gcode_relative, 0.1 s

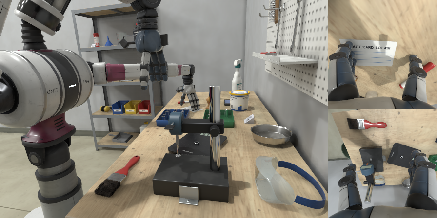R 460 21 297, 0 0 -100, 0 100 0, 126, tips 0 -75 145, 23 74 147, 0 74 147, -23 74 147. L 463 722 19, -3 2 -100, -72 69 3, 126, tips 0 76 145, 23 -74 147, 0 -74 147, -23 -74 146. Camera 663 -597 387, -26 93 -27, 97 25 -7

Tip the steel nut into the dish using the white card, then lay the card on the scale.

T1 G91 G1 X0.0 Y-0.1 Z0.0
T2 G91 G1 X-6.4 Y-2.2 Z-1.1 A0.2 B0.1 C1.7 S126.1
